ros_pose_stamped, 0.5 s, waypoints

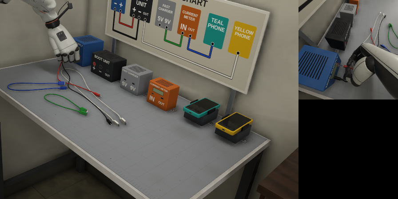R 586 581 44, 30 46 -83, 29 -88 -38, 0, tips 24 52 155, 26 77 157, 9 63 90, -14 61 81, -31 59 73. Base. Camera 128 -1012 674, 45 78 -44, 89 -44 14
pose: {position: {x: 0.5861, y: 0.5812, z: 0.0435}, orientation: {x: -0.951, y: -0.110, z: -0.185, w: 0.222}}
gripper: {position: 0.0000}
thumb: {thumb_x: 0.0244, thumb_y: 0.0523, thumb_z: 0.1546}
index: {index_x: 0.0264, index_y: 0.0771, index_z: 0.1568}
middle: {middle_x: 0.0094, middle_y: 0.0633, middle_z: 0.0904}
ring: {ring_x: -0.0142, ring_y: 0.0606, ring_z: 0.0806}
little: {little_x: -0.0311, little_y: 0.0590, little_z: 0.0730}
base: {forward: 0.0000, left: 0.0000, turn_left: 0.000}

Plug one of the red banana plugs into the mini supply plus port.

pose: {position: {x: 0.6000, y: 0.5874, z: 0.0439}, orientation: {x: -0.953, y: -0.099, z: -0.179, w: 0.222}}
thumb: {thumb_x: 0.0247, thumb_y: 0.0564, thumb_z: 0.1526}
index: {index_x: 0.0271, index_y: 0.0730, index_z: 0.1548}
middle: {middle_x: 0.0094, middle_y: 0.0634, middle_z: 0.0906}
ring: {ring_x: -0.0146, ring_y: 0.0608, ring_z: 0.0809}
little: {little_x: -0.0305, little_y: 0.0591, little_z: 0.0730}
base: {forward: 0.0002, left: 0.0001, turn_left: 0.000}
